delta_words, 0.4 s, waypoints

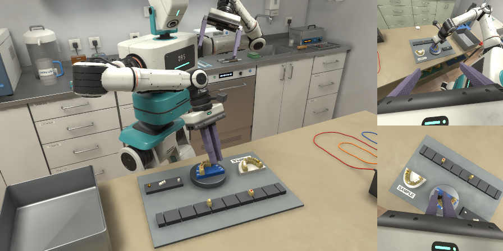R 68 511 743, 23 94 -26, -76 0 -65, 14. L 102 247 1097, -23 68 -70, -95 -31 1, 128. Camera 594, -2 46 89, 100 4 0

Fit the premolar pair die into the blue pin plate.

R left 1 down 3 close 6 L right 0
